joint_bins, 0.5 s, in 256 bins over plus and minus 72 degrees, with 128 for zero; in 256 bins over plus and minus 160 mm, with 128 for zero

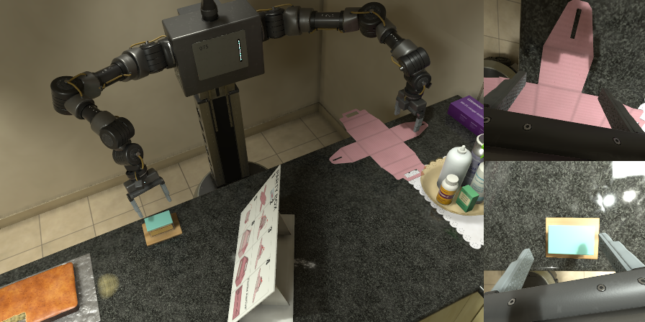R joints 114 57 -123 101 -56 0 -60, 579 -419 126, 35 10 -93, 24 -97 -1, 97. L joints 104 54 -130 59 -70 21 9, 533 616 68, 0 0 -100, 100 5 0, 107. Torso joints 786. Camera 1531 -329 1217, -67 17 -72, 34 93 -10

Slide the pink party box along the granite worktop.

121 128 126 96 136 172 38 225 128 128 128 128 128 128 128 248 128
